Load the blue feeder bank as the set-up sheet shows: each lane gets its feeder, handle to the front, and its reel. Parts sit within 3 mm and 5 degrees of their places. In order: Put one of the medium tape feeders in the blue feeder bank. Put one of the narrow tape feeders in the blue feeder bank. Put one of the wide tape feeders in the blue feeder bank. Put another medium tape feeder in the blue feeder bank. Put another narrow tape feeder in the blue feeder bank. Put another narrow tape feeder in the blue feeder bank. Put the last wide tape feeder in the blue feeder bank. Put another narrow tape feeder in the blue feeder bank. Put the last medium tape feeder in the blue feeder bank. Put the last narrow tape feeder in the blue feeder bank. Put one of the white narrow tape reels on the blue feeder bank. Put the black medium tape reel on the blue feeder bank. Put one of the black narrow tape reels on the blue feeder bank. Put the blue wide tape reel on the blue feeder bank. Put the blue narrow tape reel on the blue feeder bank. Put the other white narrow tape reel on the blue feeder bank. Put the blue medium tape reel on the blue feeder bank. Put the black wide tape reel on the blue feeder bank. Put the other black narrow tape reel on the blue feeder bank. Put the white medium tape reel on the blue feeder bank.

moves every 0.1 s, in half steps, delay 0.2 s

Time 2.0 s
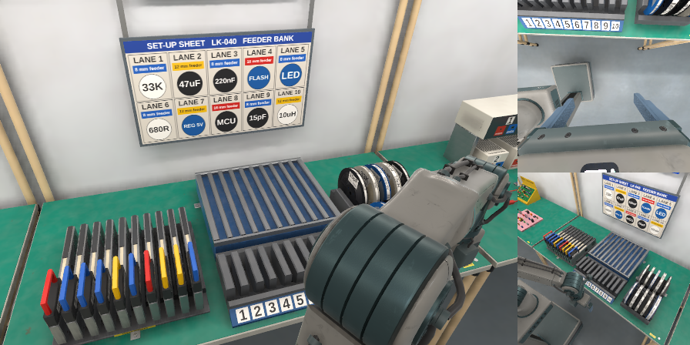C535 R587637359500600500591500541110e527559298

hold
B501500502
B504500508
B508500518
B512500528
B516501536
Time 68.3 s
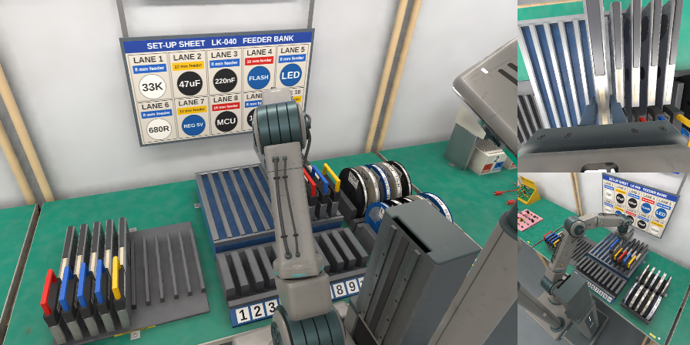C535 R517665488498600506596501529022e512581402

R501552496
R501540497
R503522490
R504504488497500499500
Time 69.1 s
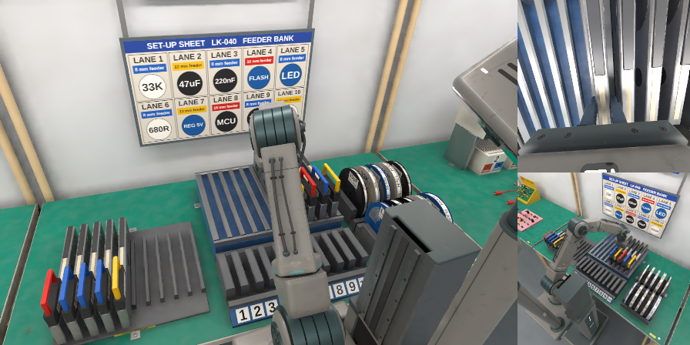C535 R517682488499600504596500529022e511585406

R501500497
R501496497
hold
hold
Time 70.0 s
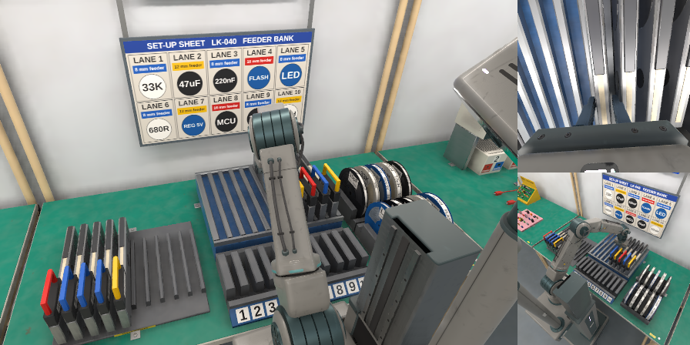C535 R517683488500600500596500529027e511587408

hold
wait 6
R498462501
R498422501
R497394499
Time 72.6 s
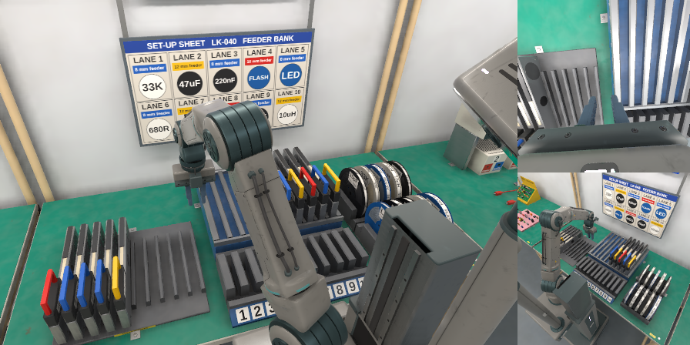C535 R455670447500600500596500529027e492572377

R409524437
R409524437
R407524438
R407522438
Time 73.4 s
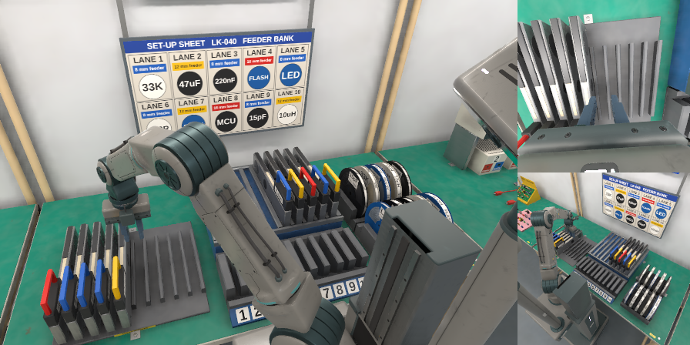C535 R416680420501600500596499529027e473579368

R443514461
R469506479
hold
hold
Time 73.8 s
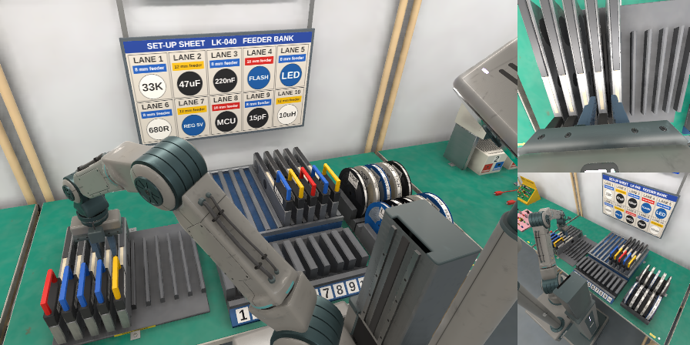C535 R403683411501600500596499529027e466583366

hold
hold
hold
hold
hold
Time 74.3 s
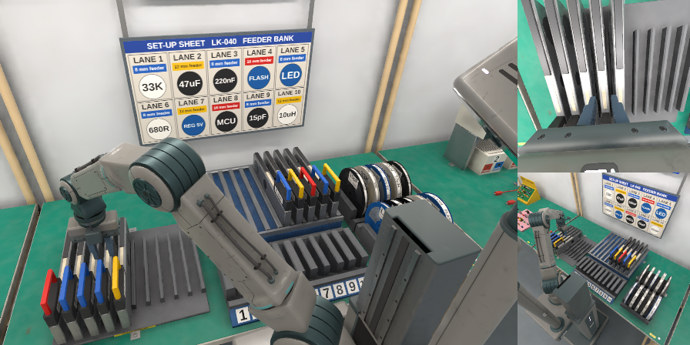C535 R403683412500600500596500529027e466583366

hold
R503524497
R504546494
R501556496
R500550500501500502500
R500546500
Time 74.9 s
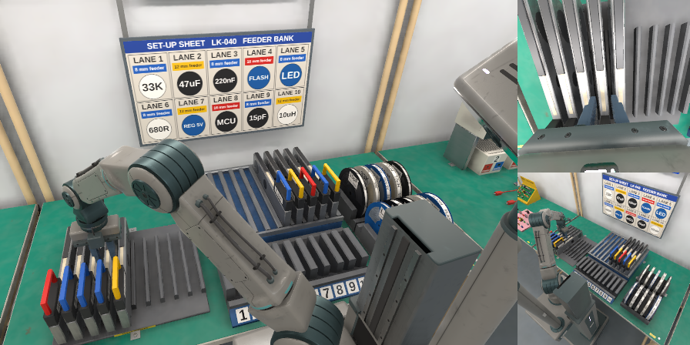C535 R404689411501600500596499529027e464586367

R500536500
R500522500
hold
R500500500
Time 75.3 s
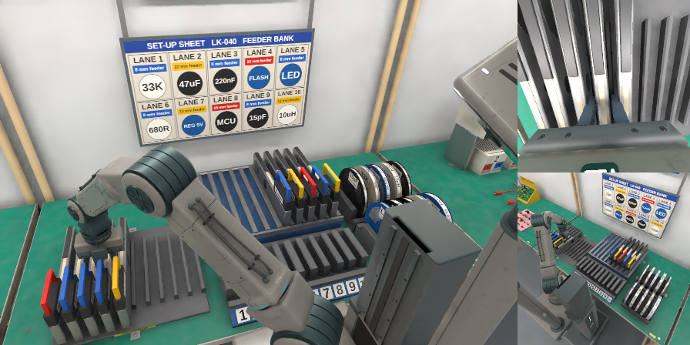C535 R404698411500600500596500529027e462589368

R500500500500500500473
hold
hold
hold
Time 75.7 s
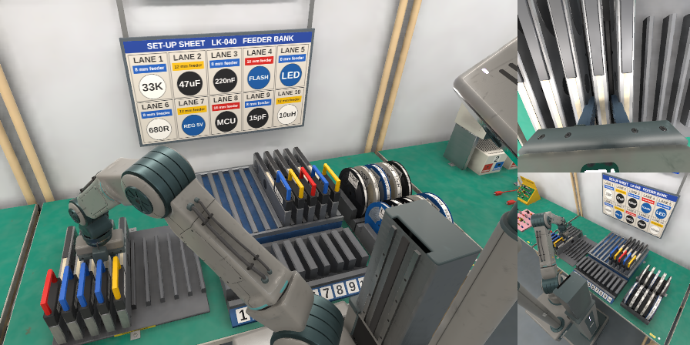C535 R404699411500600500596500529021e462589368

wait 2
R500462500
R500424500
R500388500
R500372500
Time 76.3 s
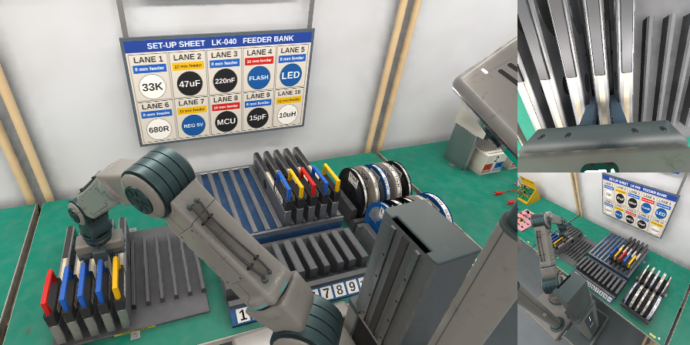C535 R403695411500600500596500529022e464586367

R498372501
R500374500
R505378502
R514386510
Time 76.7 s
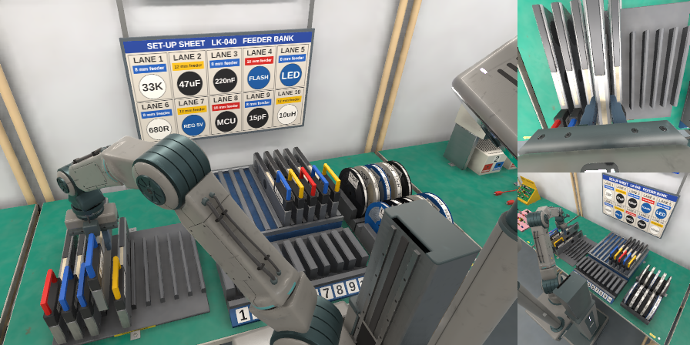C535 R404670411500600500596500529022e471578363

R541414530
R570444551
R587476564
R592494566
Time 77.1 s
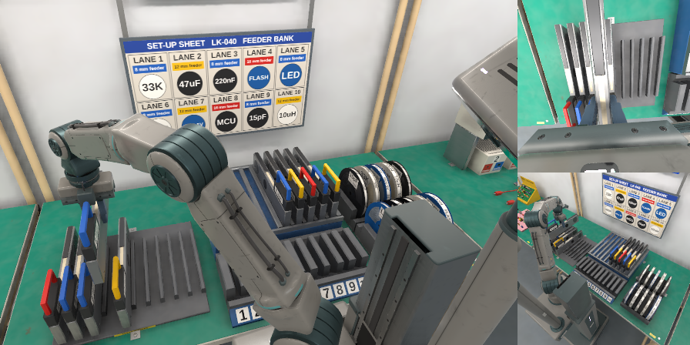C535 R410651415500600500596500529022e480572363

R592506564
R594506564
R594504564
R592504564
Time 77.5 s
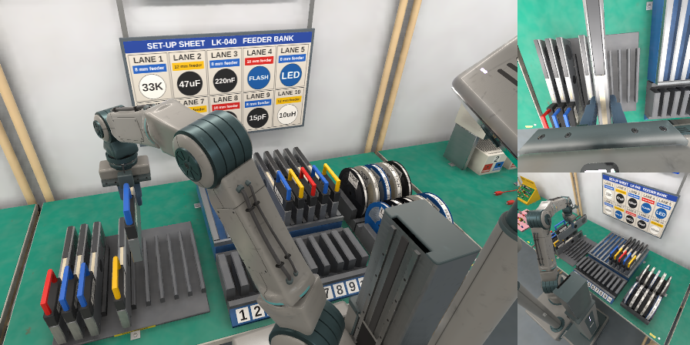C535 R429651429499600500596500529022e488569367

R592504564
R592506564
R594504566
R594504566
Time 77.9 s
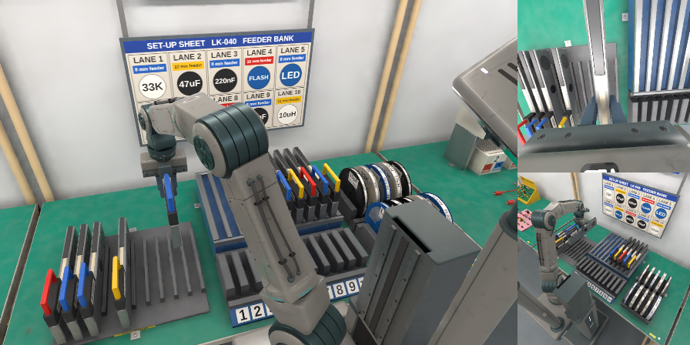C535 R449654443499600500596501530022e493569372

R592504564
R592506564e523510540
R592506564502502499500e526512542
R592504566
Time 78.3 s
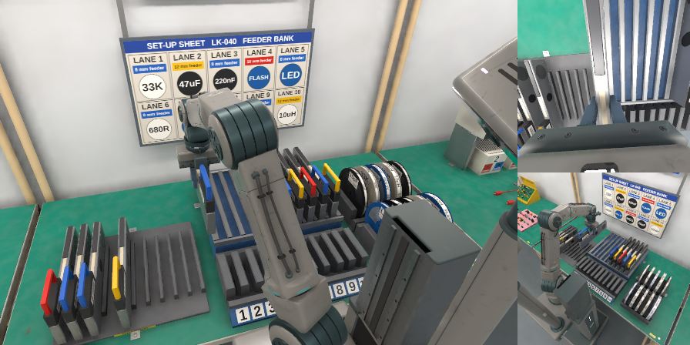C535 R469656457499600500596501529022e498570379

R592504564504502501500
R592504564
R593506562504500501500
R588504561504500501500
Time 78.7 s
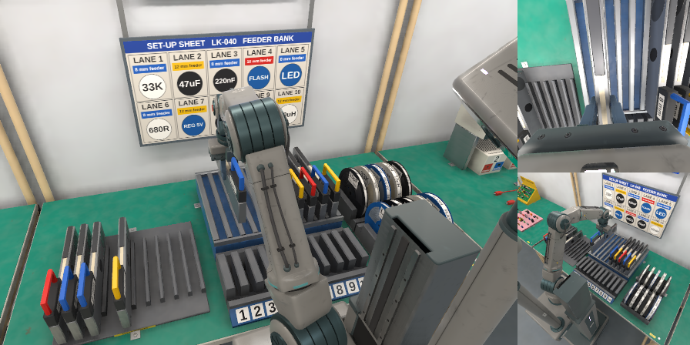C535 R488659471499600502596500529022e503573388

R574502552504502501500
R555500540
R529496521503500501500
hold
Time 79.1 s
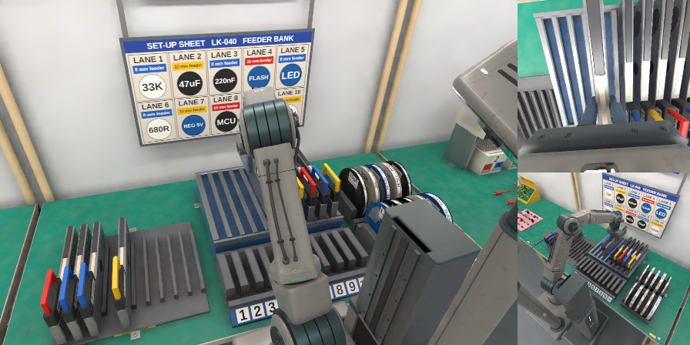C535 R506661483498600505596500529022e508578397

hold
hold
hold
hold
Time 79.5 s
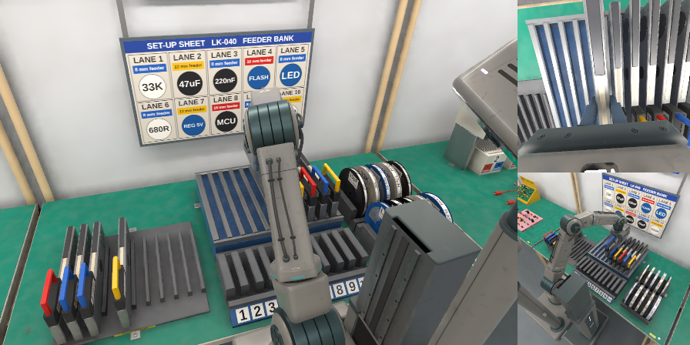C535 R508661485498600506596501529022e509578397

hold
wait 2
R499522498499500498500
R497550499
R497564499497500499500
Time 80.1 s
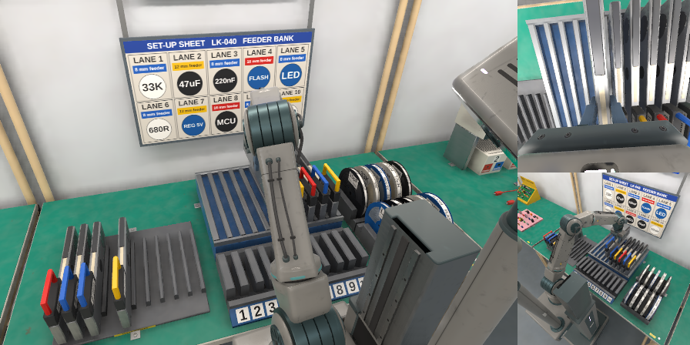C535 R508663485498600506596500529022e508579398

R499558498
R501550497497500499500
R501540496
R503522490
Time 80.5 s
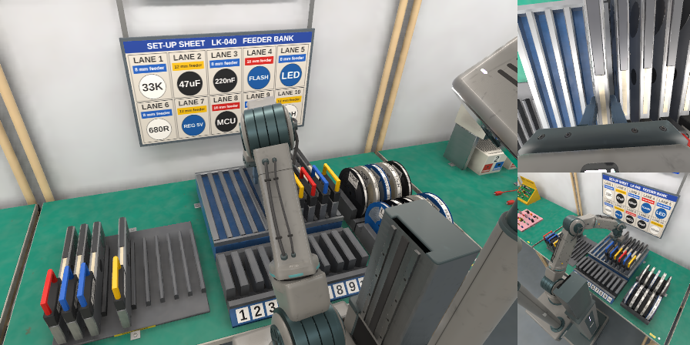C535 R508678485499600505596500529022e506583402

R505504485
R504496492496500499500
R502502495492500496500
R501506497490500497500
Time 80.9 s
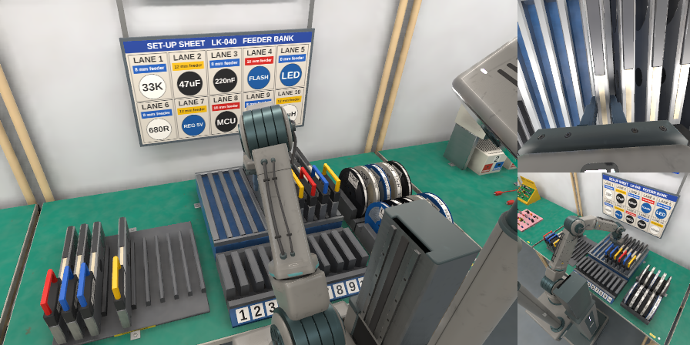C535 R508682485499600505596500529022e506584403

R501504497493500498500
hold
R501498497497500499500
hold
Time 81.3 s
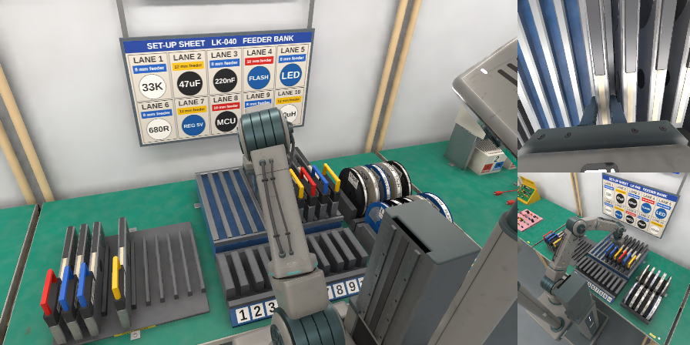C535 R508683485500600500596500529022e506586405

hold
R501502497499500498510
R501500497499500498505
hold
hold
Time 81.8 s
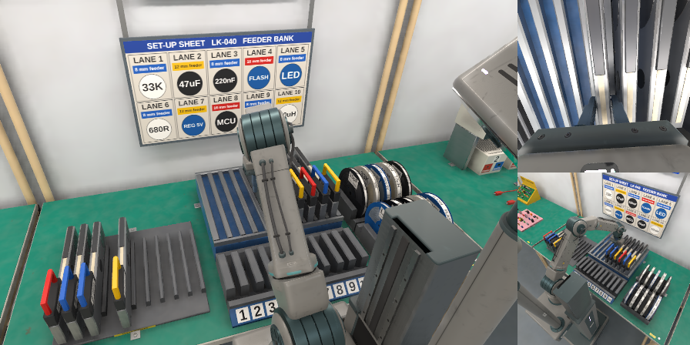C535 R508683485500600500596500529028e505586405

hold
hold
hold
R500464500
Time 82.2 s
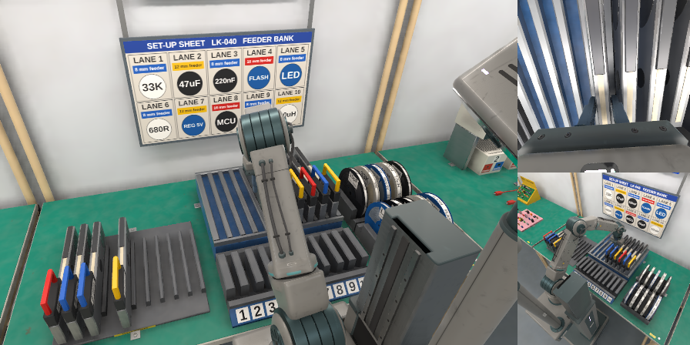C535 R508683485501600500596500529027e505586405

R499426498
R494402496
R484402491
R459422475
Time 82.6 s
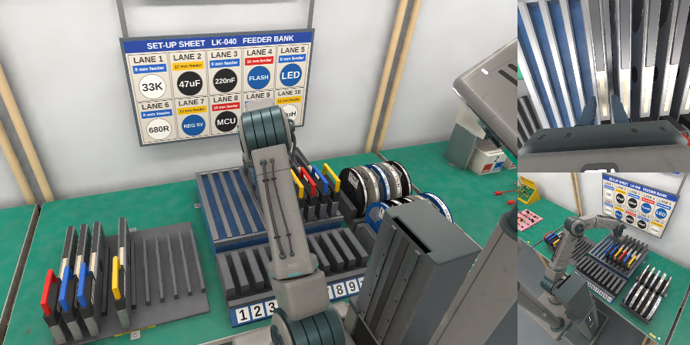C535 R507670484500600500596500529027e506582401

R433446456
R416472445
R409490444
R409498444
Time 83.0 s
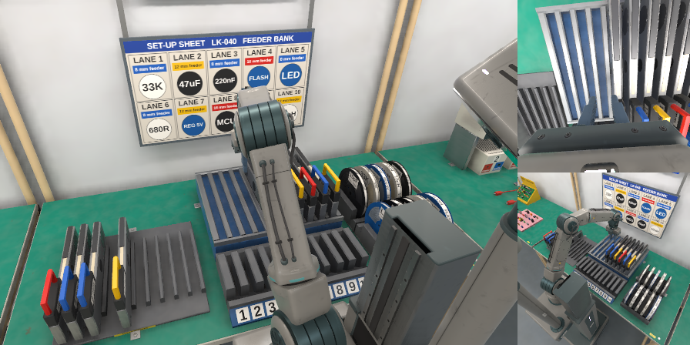C535 R495658476501600500596499529027e503576392

R409500442
R409504442
R409508442
R409512442
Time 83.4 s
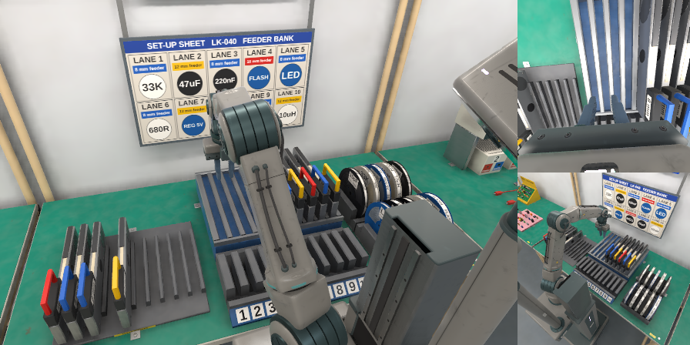C535 R475658464501600500596499529027e497573384

R409516442
R411520443
R411522443
R411524443e472506487
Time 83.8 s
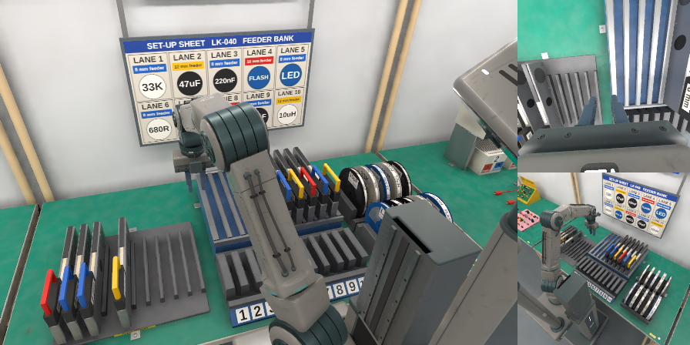C535 R456661452501600500596499529027e491572378

R411524443
R412524445499500503500
R411526443
R411526443
